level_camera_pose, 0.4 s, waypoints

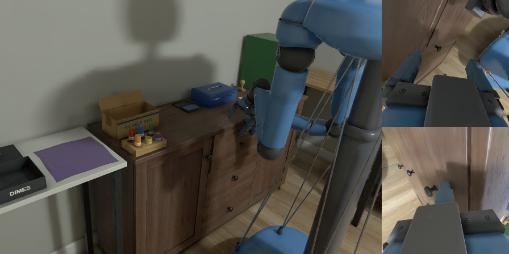R 330 775 1553, -42 78 46, -53 -63 57, 0. L 279 631 1396, -27 91 30, 83 38 -41, 94. Base. Camera 1511, 3 44 90, 100 -7 0
R582694638458578546447437557000 L570658599473591530583538459094 B500500500

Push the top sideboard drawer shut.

R579693642457577548449436557000
